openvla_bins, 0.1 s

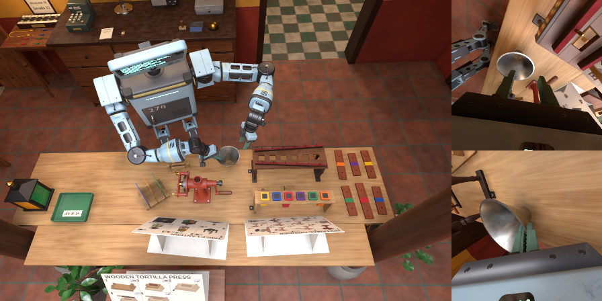R -42 47 1575, 59 36 73, -80 38 46, 3. L 97 -36 1457, -23 63 74, 30 77 -56, 46. Base. Camera 1454, -5 -51 -86

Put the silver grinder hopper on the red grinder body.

127 122 116 128 128 128 0 128 128 128 128 128 128 108 128 128 128
